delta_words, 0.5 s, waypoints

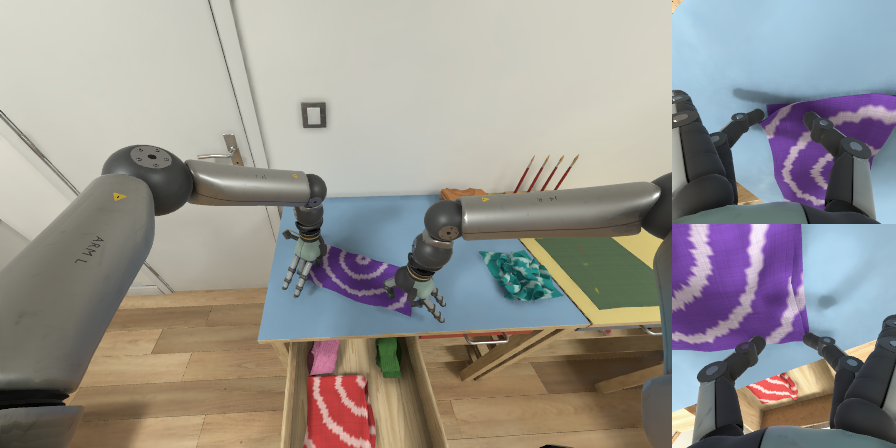R 188 588 312, -3 100 6, 93 5 -37, 43, tips 0 -31 145, 23 103 129, 0 30 147, -23 102 130. L -78 605 422, -3 100 -8, 53 9 84, 45, tips 0 32 145, 23 -100 131, 0 -31 146, -23 -102 129. Base. Camera 1411, 0 69 73, 100 0 0

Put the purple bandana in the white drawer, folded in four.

R left 1 up 12 tipnear 2 tipright 3 open 1t500500500i500500500m500500500r500500500 L left 2 up 1 near 5 close 1t500500500i500497498m500500500r500500500 B500500500
